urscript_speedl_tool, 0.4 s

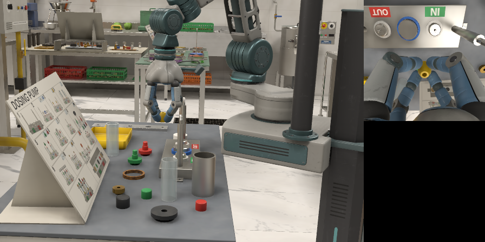R -45 311 1337, -1 100 0, -74 -1 -67, 18, tips 0 -18 157, 18 0 158, 0 19 157, -19 0 158. Base. Camera 463, 1 24 97, 100 -3 0

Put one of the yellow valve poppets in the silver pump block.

speedl(in_tool([0.124, -0.041, 0.090, 0.00, 0.00, 0.00]), a=5)
rq_move(249)
set_thumb([0.000, 0.000, 0.000])
set_index([0.000, 0.000, 0.000])
set_middle([0.000, 0.000, 0.000])
set_ring([0.000, 0.000, 0.000])
set_base([0.000, 0.000, 0.000])
